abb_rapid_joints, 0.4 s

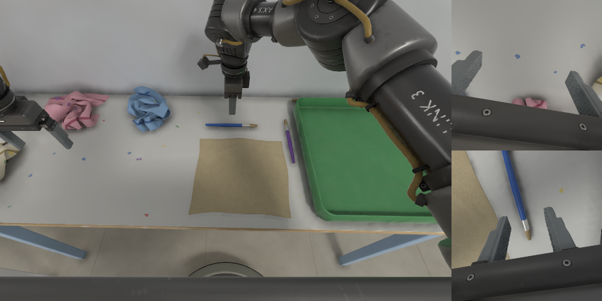R joints 102 -12 -130 50 -62 36 -112, 635 -20 87, 0 0 -100, 100 -2 0, 45. L joints -42 129 24 114 -57 16 141, 445 451 137, 0 0 -100, 0 100 0, 110. Torso joints 642. Base. Head 0 55. Camera 122 0 567, 57 0 -82, 0 -100 0
T_ROB_R: MoveAbsJ [102.5,-12.2,-130.4,49.9,-62.1,36.4,-111.9], vmax, fine, tool0;
T_ROB_R: g_MoveTo 45.0;
T_ROB_L: MoveAbsJ [-41.5,128.7,24.4,114.2,-57.0,16.2,140.9], vmax, fine, tool0;
T_ROB_L: g_MoveTo 110.0;
Set_torso [641.6];
Set_base [0.0,0.0,0.0];
Set_head [0.1,54.9];

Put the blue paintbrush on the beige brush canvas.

T_ROB_R: MoveAbsJ [100.6,-10.5,-128.3,54.3,-61.0,31.2,-109.4], vmax, fine, tool0;
T_ROB_R: g_MoveTo 36.0;
